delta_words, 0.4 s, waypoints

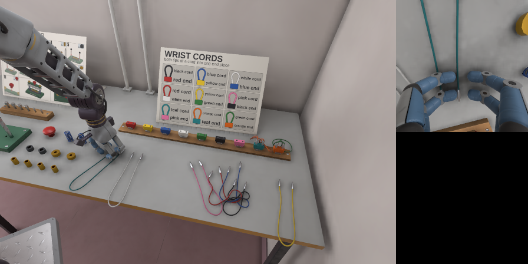R -302 623 561, 3 100 3, -84 1 54, 19, tips 18 -18 131, 18 17 130, -18 17 130, -18 -17 130. Camera 622, 2 67 74, 100 -3 0

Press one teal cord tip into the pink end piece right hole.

R left 13 down 2 away 8 tipaway 0t500500500i500501500m500500500r500500500
